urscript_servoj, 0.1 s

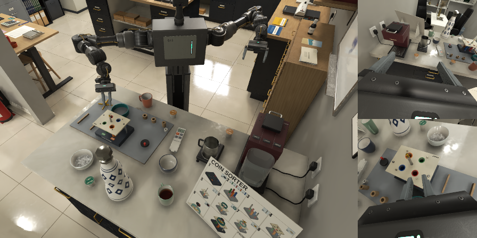R joints 122 89 -118 132 -56 -25 -57, 480 -468 183, 71 3 -70, 4 -100 0, 24. L joints 80 128 -62 144 -24 16 -80, 338 431 362, 84 -41 -36, -46 -88 -8, 110. Torso joints 807. Base. Camera 1453 -108 1090, -67 5 -74, 8 100 0
servoj([2.1321, 1.5559, -2.0553, 2.3071, -0.9837, -0.4328, -0.9916]) # right
rq_move(200) # right
servoj([1.3961, 2.2346, -1.0882, 2.5129, -0.4248, 0.2728, -1.3891]) # left
rq_move(0) # left
set_torso([0.807])
set_base([0.000, 0.000, 0.0000])

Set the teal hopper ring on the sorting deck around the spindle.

servoj([2.0911, 1.7244, -2.0962, 2.3536, -0.8967, -0.4396, -1.1892]) # right
servoj([1.3957, 2.2338, -1.0892, 2.5123, -0.4251, 0.2716, -1.3898]) # left
set_base([0.000, 0.000, 0.0002])
